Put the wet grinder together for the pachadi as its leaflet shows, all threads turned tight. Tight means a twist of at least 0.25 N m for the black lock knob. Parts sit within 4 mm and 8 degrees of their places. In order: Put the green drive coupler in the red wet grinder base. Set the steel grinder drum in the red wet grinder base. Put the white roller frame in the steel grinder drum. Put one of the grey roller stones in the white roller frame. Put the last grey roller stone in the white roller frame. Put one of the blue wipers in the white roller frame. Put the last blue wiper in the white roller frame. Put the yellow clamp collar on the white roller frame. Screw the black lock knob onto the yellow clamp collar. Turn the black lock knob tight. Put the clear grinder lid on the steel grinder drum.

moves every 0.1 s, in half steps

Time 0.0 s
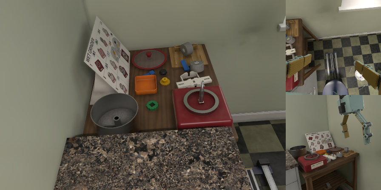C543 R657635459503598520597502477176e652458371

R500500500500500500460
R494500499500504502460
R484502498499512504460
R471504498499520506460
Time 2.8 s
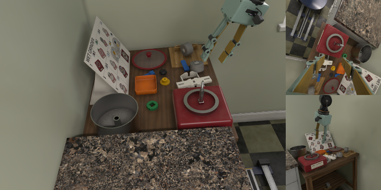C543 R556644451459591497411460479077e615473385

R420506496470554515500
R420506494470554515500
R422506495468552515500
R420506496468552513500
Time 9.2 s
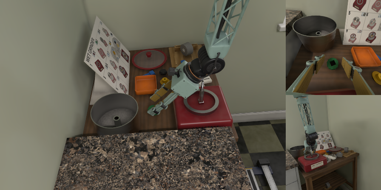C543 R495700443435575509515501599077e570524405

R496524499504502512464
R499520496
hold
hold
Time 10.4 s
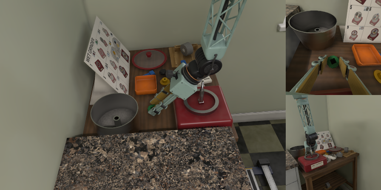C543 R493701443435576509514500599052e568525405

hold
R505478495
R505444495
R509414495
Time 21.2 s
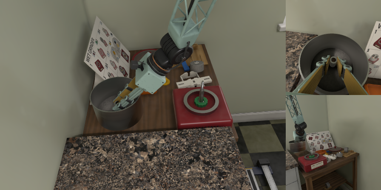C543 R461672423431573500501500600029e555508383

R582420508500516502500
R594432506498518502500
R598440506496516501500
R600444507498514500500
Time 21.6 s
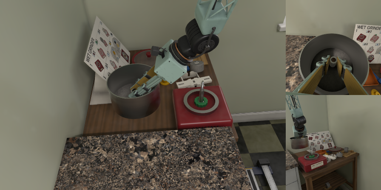C543 R481659425431572510515500599029e568492379

R602444507498514500500
R602444507498514500500
R600444509498514498500
R600444507498516498500
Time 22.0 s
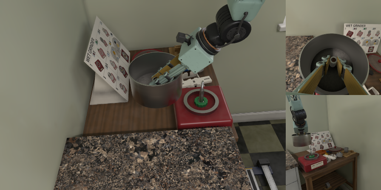C543 R503648427433572518526501597029e583479376

R600444507500516500500
R602444507500516500500
R602444507498516500500
R600444509498516500500
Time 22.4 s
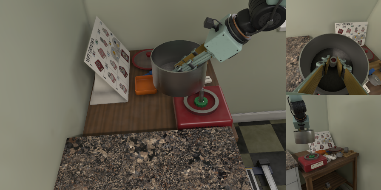C543 R524638428435572526538501592029e598468371

R600450509500518500500
R598474508500516500500
R588502507500514500500
R558534508
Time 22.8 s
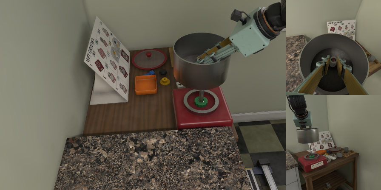C543 R544635430438571533548501588029e610462369

R529552502498504498500
R506538501
hold
hold
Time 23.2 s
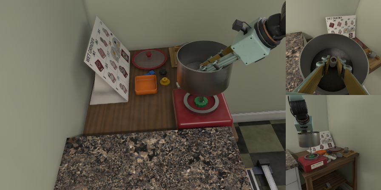C543 R545643430439572533549502587029e608468376

hold
R502494500502500502500
R504494497
R504500497
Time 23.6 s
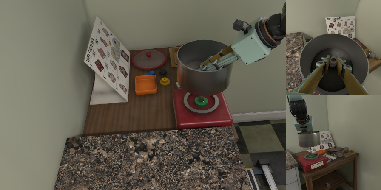C543 R545643430439572533549501587029e608467376

R502510498
R502522498502500500500
R502532498
R502536498
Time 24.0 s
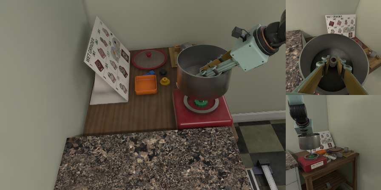C543 R545649430439571535549500587029e606472380

R502536498
R504526497
hold
hold
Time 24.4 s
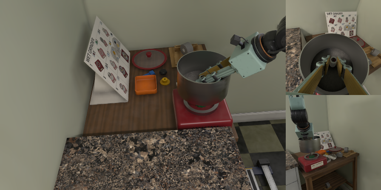C543 R545655430439572534549500587029e604478386

hold
hold
hold
R502494498
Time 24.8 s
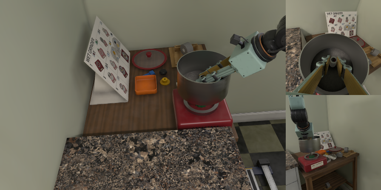C543 R545655430439572534549500587029e604477386

R502498498
R502502498
R502504498
R502506498
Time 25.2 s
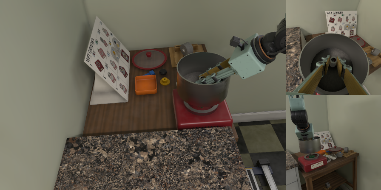C543 R545657430439572534549500587029e603479387

R502504500
R502504500
R502504498
R502504498
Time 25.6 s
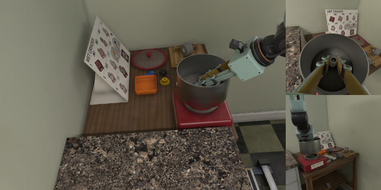C543 R545659430439572534549500587029e602481389

R502504498
R504504497
R502504500
R502504500
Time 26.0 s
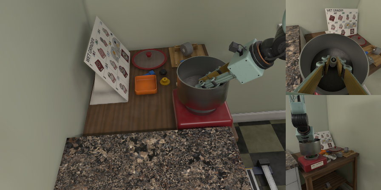C543 R545662430439572534549500587029e601483391

R502504498
R504504497
R502504498
R502504498
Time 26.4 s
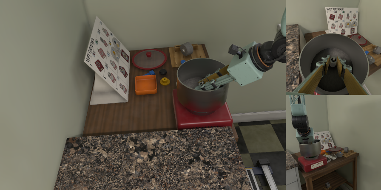C543 R545664430439572534549500587029e600485393

R502504500
R502504500
R502504500
R502504498
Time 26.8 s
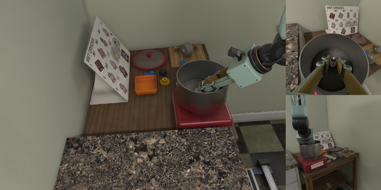C543 R545667430439572534549500587029e600488395

R504504497
R504506497
R502506498
R502504500
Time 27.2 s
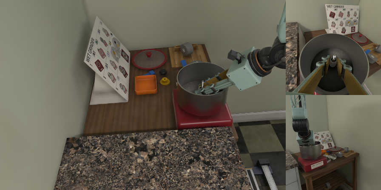C543 R545670430439572534549500587029e599490397

R502502500
R502502498
R502504498
R502504498
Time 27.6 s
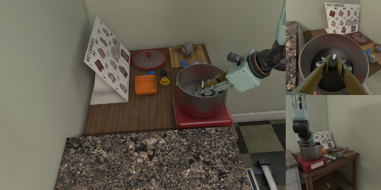C543 R545672430439572534549500587029e598493398

R502500498
hold
hold
R502494498
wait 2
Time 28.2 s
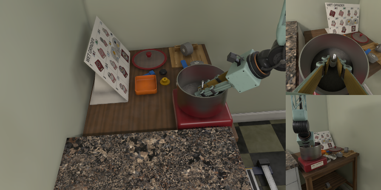C543 R545672430439572534549500587029e598493398

R502494500
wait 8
R500500500500500500511
hold
hold
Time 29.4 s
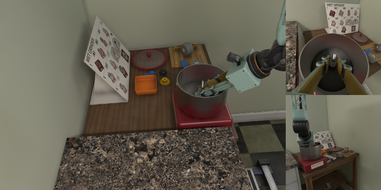C543 R545672430439572534549500587035e598493398

hold
R502498498
R500472498
R500438500
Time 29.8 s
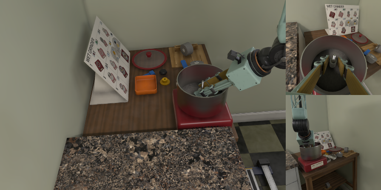C543 R545668430439572534549500587040e599491397

R501410504
R502400512500498500527
R500406528500492500500
R501420548500486500500
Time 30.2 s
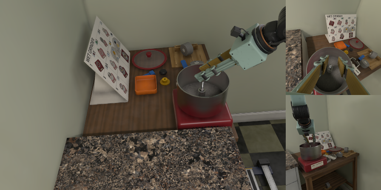C543 R545647434438572532546499589047e607473383

R503450558498480500500
R503472558498474500500
R503486558500470502500
R503488560500470502500
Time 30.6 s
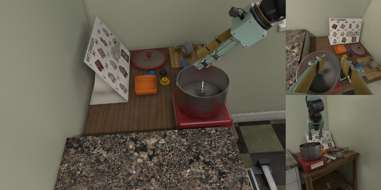C543 R545641447434572519528500596067e615472384

R504490566500470502500
R503492572500470502500
R502498579500466502500
R503500587500462502500
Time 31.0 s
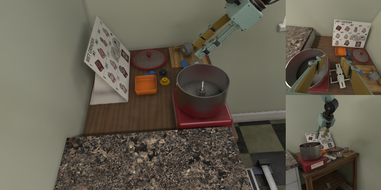C543 R546640463431573501503501600067e620480394

R505510588502462502500
R506534578502468502500
R501560563503476504500
R498588541503488504500
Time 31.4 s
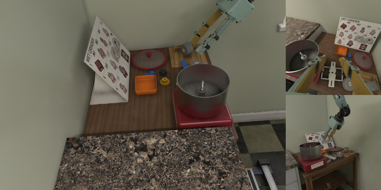C543 R547649479433573485480502598067e621499411

R499604520
R499610504
R498610498
R498610498
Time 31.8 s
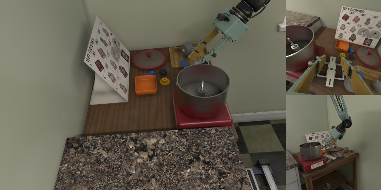C543 R547672481432572484479501598067e620516422

R500602498
R500584498
R499556496
R500526498
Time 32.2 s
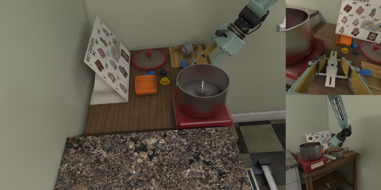C543 R547688480432572485480501598067e618529428

hold
hold
R500500498
hold
